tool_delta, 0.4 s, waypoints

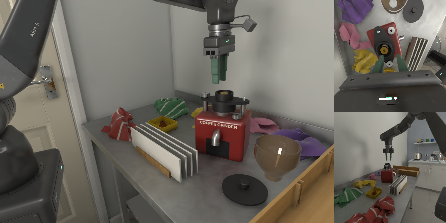R 150 138 634, 0 100 0, -65 0 -76, 36. Base. Camera 396, -2 35 94, 100 7 0

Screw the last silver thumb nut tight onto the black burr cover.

R527504502499501400500 B500500500
